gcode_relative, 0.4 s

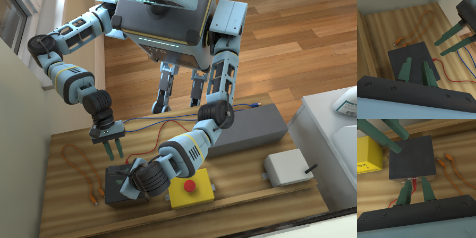R 610 -3 124, 51 36 -78, 58 -81 0, 25. L 680 68 149, 1 -67 -74, -100 2 -3, 25. Base. Camera 791 357 869, -46 -23 -86, -35 93 -6

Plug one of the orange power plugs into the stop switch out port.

T1 G91 G1 X62.9 Y-28.0 Z33.7 A2.3 B-2.8 C10.9 S24.6
T2 G91 G1 X0.4 Y5.2 Z15.9
